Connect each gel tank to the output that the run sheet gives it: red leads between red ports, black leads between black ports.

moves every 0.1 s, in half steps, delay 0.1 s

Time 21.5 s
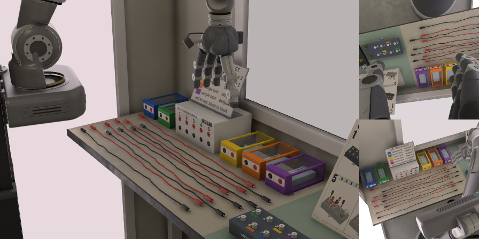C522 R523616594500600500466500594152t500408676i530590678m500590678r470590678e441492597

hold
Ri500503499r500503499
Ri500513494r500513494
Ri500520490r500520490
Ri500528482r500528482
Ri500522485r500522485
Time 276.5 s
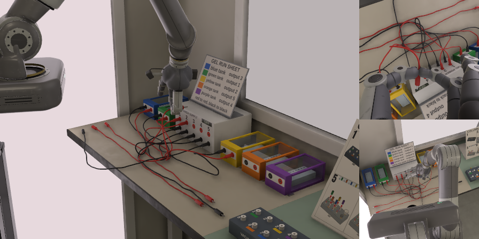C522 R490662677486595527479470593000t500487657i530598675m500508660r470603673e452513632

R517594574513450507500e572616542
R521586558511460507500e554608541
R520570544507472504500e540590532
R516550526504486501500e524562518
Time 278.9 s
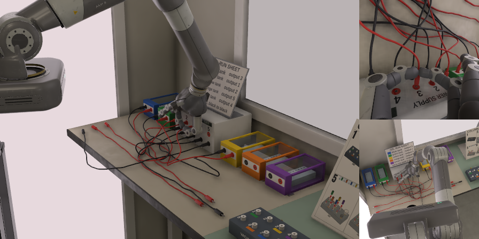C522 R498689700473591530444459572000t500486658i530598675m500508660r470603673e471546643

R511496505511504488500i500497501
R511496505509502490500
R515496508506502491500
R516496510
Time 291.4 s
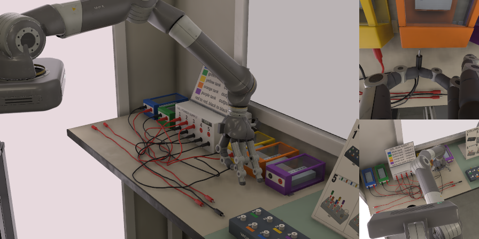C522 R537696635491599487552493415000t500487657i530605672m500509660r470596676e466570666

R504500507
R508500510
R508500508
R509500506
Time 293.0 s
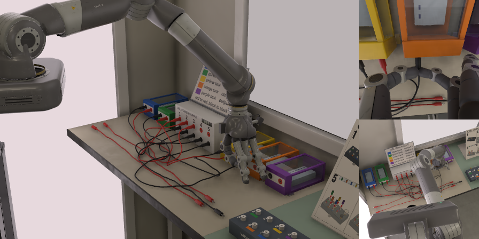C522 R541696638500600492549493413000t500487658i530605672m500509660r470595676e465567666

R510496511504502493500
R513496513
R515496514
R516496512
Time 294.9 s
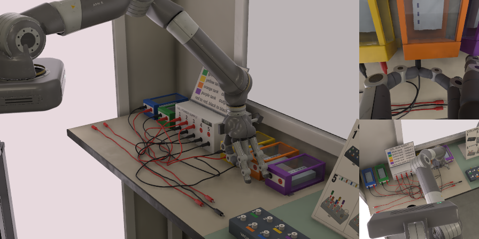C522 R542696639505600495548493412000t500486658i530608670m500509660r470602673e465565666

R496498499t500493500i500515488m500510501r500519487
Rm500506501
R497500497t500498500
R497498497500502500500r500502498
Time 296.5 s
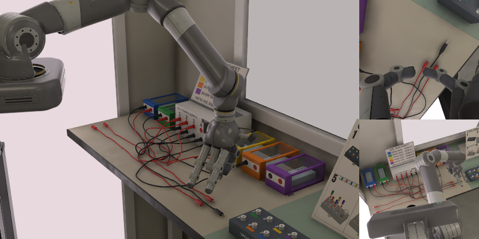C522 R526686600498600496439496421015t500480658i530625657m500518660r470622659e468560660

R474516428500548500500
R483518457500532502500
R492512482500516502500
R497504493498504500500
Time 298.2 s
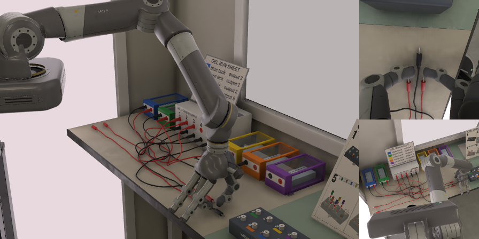C522 R520702586496600497417495445015t500480658i530625657m500518660r470622659e475575651

R498510500
R500502500
hold
Rt500499501
Rt500504501m500495500r500502498
hold
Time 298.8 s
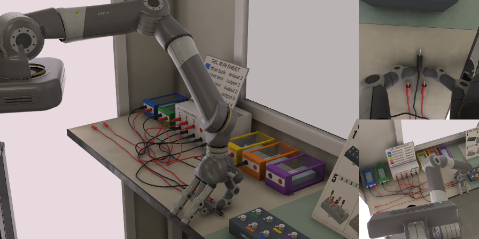C522 R520705586497600497417496444014t500481657i530625657m500518660r470622659e475576650

Rm500495500
Rt500504500m500495500r500503497
Rm500495500
Rt500503500m500495500
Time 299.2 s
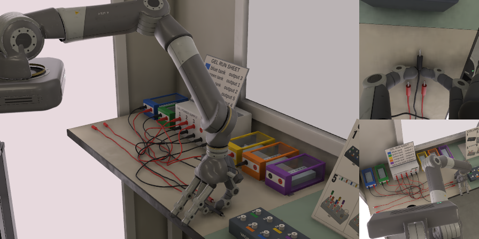C522 R520705586497600497417496445005t500485658i530625657m500513660r470621660e475576650

Rt500499500m500499499
Rt500501499i500497503m500496497r500502498
Rt500504498i500493506m500492496r500498502
Rt500503499m500494497r500497503
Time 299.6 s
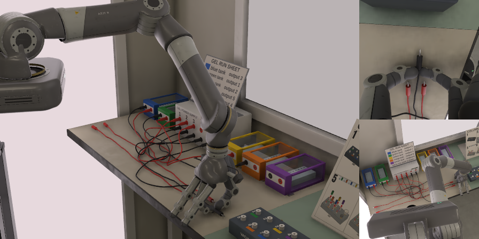C522 R520705586497600497417496445002t500486657i530625657m500511660r470621661e475576650

R500490500m500495498r500497502
R500474500i500495504r500497502
R500462500t500504498i500494505m500494497r500498501
R500460500i500493505m500493497r500499500e494480509
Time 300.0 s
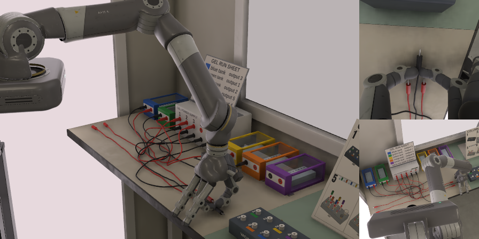C522 R520703586497600497417496445000t500486658i530618663m500509660r470614666e475574651

R500470500t500505497m500493496r500501499
Rm500493496r500502499
Rt500505497i500495503m500492495r500502498
R500500500t500506497i500493504m500491495r500501499
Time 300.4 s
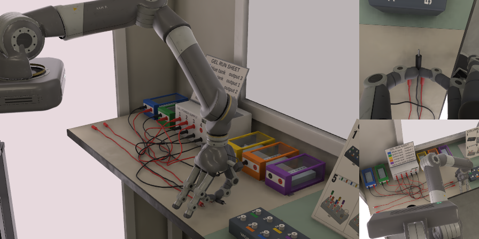C522 R520696586497600497417496445000t500486657i530610668m500508659r470608670e474571652

Ri500492505
R503490503500494500500i500493504r500494504
R509474506501482502500i500494503r500493504
R521456515503464503500
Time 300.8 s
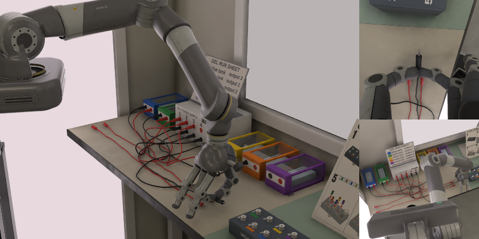C522 R521696586496600497418496443000t500487657i530603673m500508660r470608670e474570652

R535442527503446505500i500496502
R550440541503436505500i500496501r500497501
R565446554503432507500i500496501r500496502
R576468561501432506500
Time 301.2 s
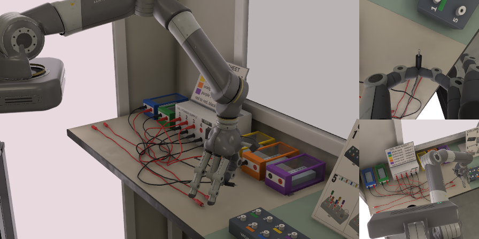C522 R528684592495600498445495417000t500487657i530597675m500508660r470602673e473561651

R579494564501432506500i500499501r500496502
R571524558500434508500e515544487
R560550549501434506500e518560486
R543560535501432504500e516558485
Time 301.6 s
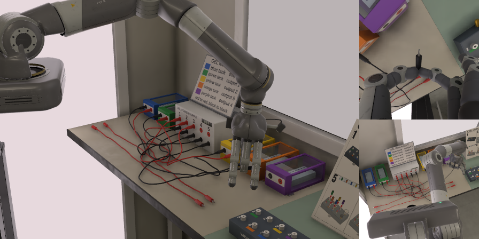C522 R544682605491599494494493400000t500487657i530595676m500508660r470597675e474565649

R527554523499432504500r500498501e511540486
R515542514497444503500e506528493
R510532509498460501500e502522499
R509520506500476500500e500514500
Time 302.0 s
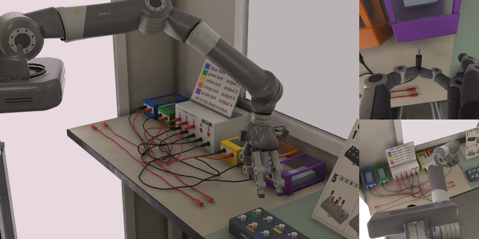C522 R551693611490599488543493410000t500487657i530595677m500508660r470596676e477575646

R503508503500490500500
hold
R500498500
hold
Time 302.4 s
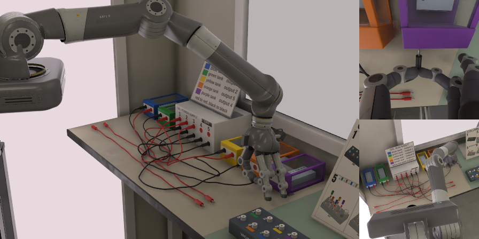C522 R552696612491599486553493415000t500487657i530595677m500508660r470595676e477577646

R502500500
R507500504500500498500
R511500507
R509500506
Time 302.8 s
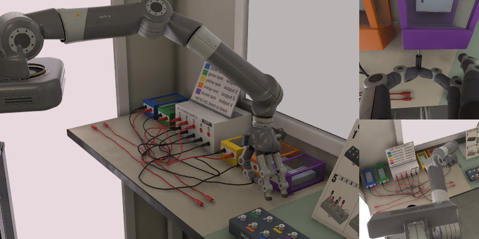C522 R553696612492599487552493415000t500487657i530595677m500508660r470595676e477578646

R509500504
R507500504503502497500
R505500503503502495500
R505496503504502493500
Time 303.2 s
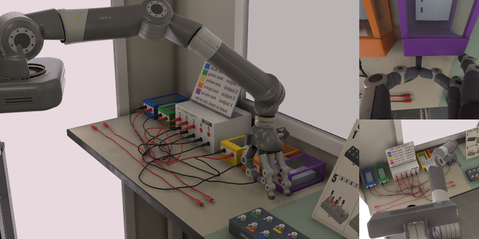C522 R555696613493599487552493415000t500487657i530595677m500508660r470595676e478578645

R506496501503502495500
R504496501503500497500
hold
hold
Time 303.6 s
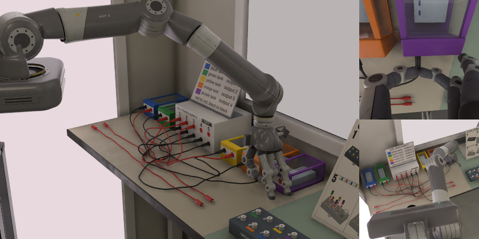C522 R556696613496599490551493414000t500486658i530595677m500508660r470595676e478576646

hold
hold
hold
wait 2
R505498503503502497500t500507496m500490494
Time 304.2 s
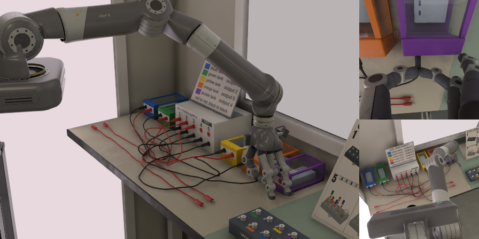C522 R556696613497599490551493414000t500486658i530595677m500508660r470595676e477576646

R507498506506504491500
R508496508507504487500
R512496511505502489500
R512496511504502493500
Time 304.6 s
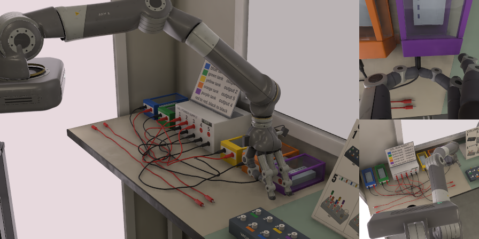C522 R557696614502600493549493413000t500486658i530595677m500508660r470595677e477573646

R513496513
R517494514
R521494517
R519494517
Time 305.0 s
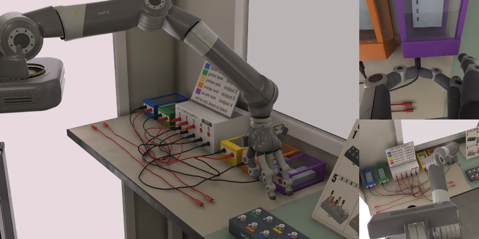C522 R558696615504600494548493412000t500486658i530595677m500508660r470595677e477572646

R519494517
R517494514
R512494511
R508494508
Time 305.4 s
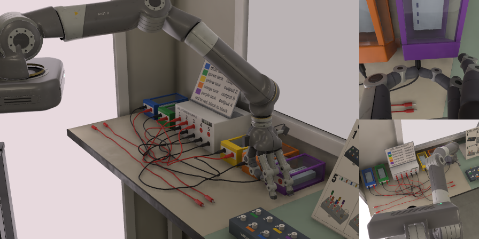C522 R558696615504600494548493412000t500486658i530595677m500508660r470595677e477573646

R505496505
R501496502
hold
R502496500
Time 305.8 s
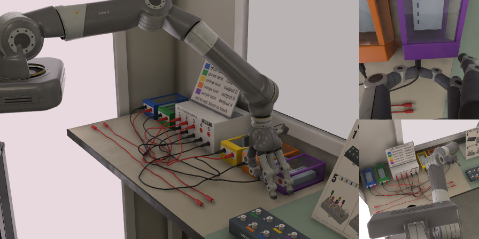C522 R558696615505600494548493413000t500486658i530595677m500508660r470595677e477572646

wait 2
Rt500504497m500493496
R500496500t500501500m500499500
R499498498t500499500m500501500
R499498498t500497500m500503500
Rt500496500m500504500
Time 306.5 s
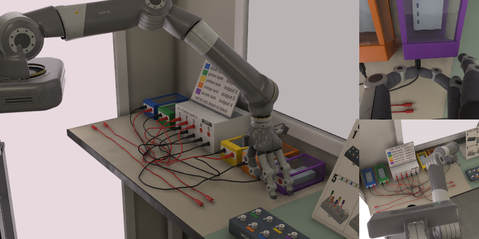C522 R558695615505600495548493413000t500486659i530595677m500509660r470595677e477571646

R496500499t500493499i500506497m500508500r500505497
R496500499t500496499i500517491m500507500r500516491
R498498500i500519489r500521488
R498486500i500516490
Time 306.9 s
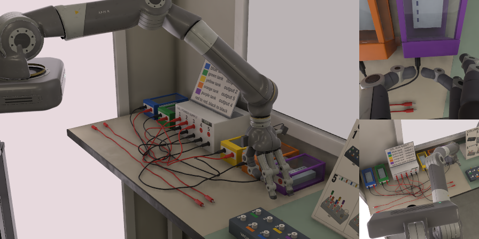C522 R557695615505600495548493412011t500481658i530600674m500515660r470600674e477571646

R498474500500502500500i500513490r500513490
R496470501500516500500i500511491
R492474500500534500500i500509493r500508493
R480476497501552502500
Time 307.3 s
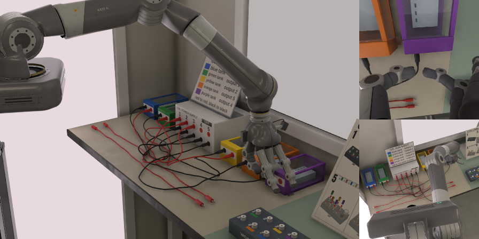C522 R557691614505600494543493410014t500480658i530619661m500517660r470617664e476568647

R463480489501568502500
R444484487502576500500e478488540
R426490484502576500500r500504496
R418498483500574502500
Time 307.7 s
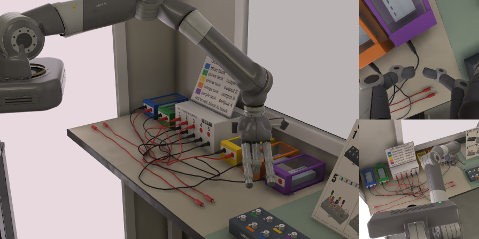C522 R549686613501600494496494400014t500480658i530625657m500517660r470622659e472565653

R414504480501576502500
R412510479501576502500
R416512482501574502500r500504496
R428510485500566502500
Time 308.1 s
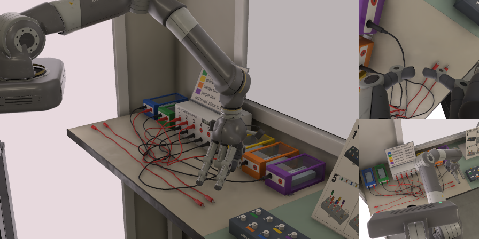C522 R530687609498600496441496419014t500480658i530624657m500517660r470622660e467561661

R440510486500554500500e486508523
R455508489500534500500
R471504493500514502500
R486502497
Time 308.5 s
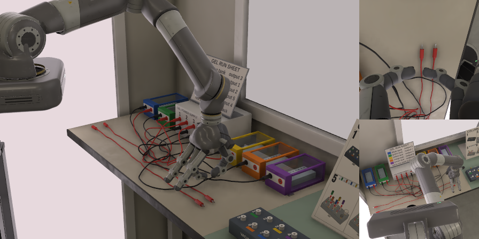C522 R516689606497600498414496450014t500480658i530624657m500517660r470622660e464562666

R496500499
hold
hold
R500516498500504500500
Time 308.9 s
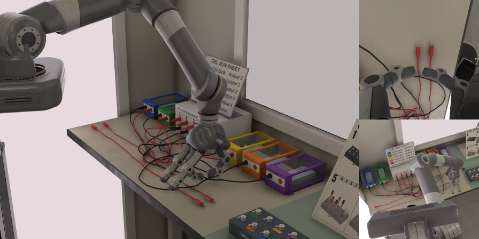C522 R515689605496600497413495451014t500480658i530624657m500517660r470622660e464562666

R500532498500510500500
R500542498500510500500
R500544500500510500500
R498542500
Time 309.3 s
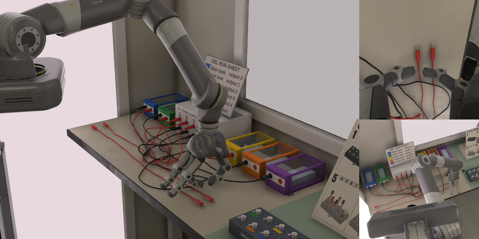C522 R515696605496600498410495457014t500480658i530624657m500517660r470622660e465566666

R500536500500502498500
R500530500
R498524500
R500514500
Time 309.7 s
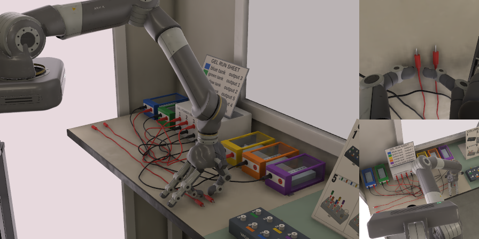C522 R514704605496600498409496459014t500480658i530624657m500517660r470622660e467572665

hold
hold
hold
Rt500504501m500495500r500503497
hold
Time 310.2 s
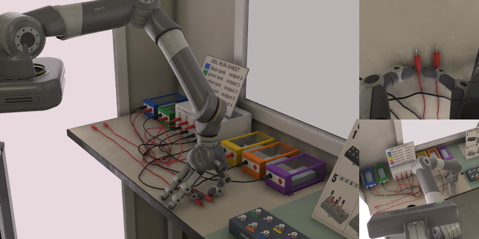C522 R515705605496600498409496458014t500480657i530624657m500517660r470622660e467573665

Rt500504500m500495500
R498502500t500504500m500495500
Rt500504500m500495500
Rm500495500
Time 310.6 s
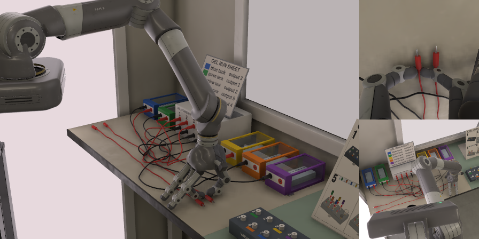C522 R515705605497600498409496458005t500484658i530624657m500512660r470621660e467573665

Rt500500499m500497499r500503497
R500502500t500502498i500498502m500494497r500501499
R500498500t500503498i500495504r500499501
R502482500i500494505r500498501
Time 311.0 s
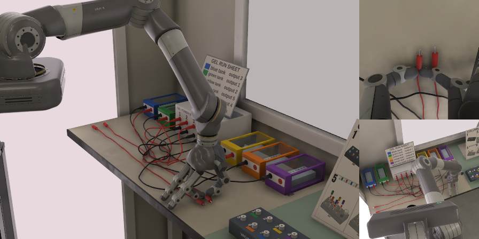C522 R514705605496600498409496458001t500486657i530624657m500510660r470620661e467573665

R502466500i500495504r500498501e492484508
R500460500i500494505m500495498r500498502e492480506
R498464500t500504499i500493505m500494497r500493505
R500478500t500504498i500493505r500492506
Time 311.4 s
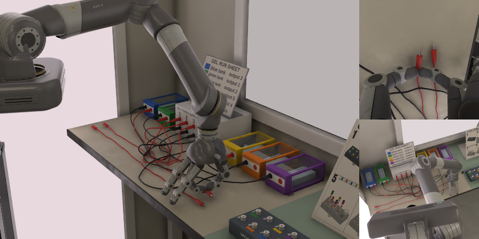C522 R514699605497600498409496458000t500486657i530618663m500508660r470617663e466570666

Rt500505498i500495504m500493496
Rt500505497i500493504m500492495r500493504
Rt500506497i500494504m500491495r500494504
R500496500502498500500i500496502r500493504
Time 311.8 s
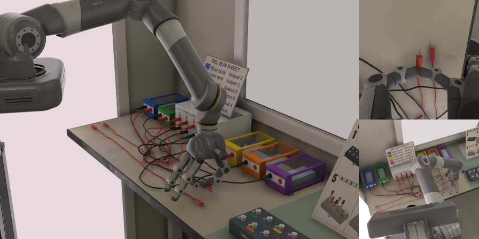C522 R514696605497600498409496458000t500487657i530611668m500508660r470609669e465568666

R503478503502486500500i500494503r500493504
R511454507502470500500
R523428516506448499500i500494503m500490494r500495502
R535416527508432500500i500494503r500496502
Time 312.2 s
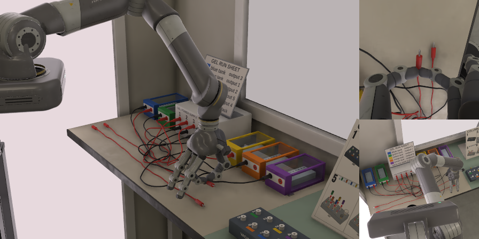C522 R516691606497600499415496448000t500487658i530603673m500508660r470601674e465563665

R553420537508426502500
R565438548508424502500i500495502r500496502
R570478551509424504500
R569518549509426506500e532532469
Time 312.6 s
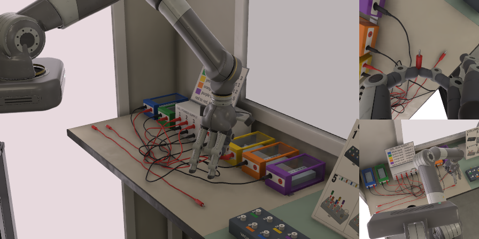C522 R526675614496600503455501411000t500487658i530597675m500508660r470597675e464549660

R558560540507426506500
R546584533507424506500
R529582523507424506500
R519564515505430505500
